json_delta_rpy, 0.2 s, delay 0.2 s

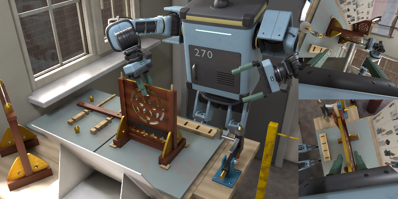R 541 -76 285, 0 40 -91, 100 -1 0, 36. L 392 234 313, 38 -83 -40, 16 -37 92, 110. Base. Camera 1386 527 824, -71 -50 -49, -56 83 -5

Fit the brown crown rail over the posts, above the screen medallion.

{"right": {"position": {"x": -0.2, "y": -1.3, "z": 18.0}, "rotation": {"roll": 0.0, "pitch": -0.3, "yaw": 0.0}, "grip": 0.38}}
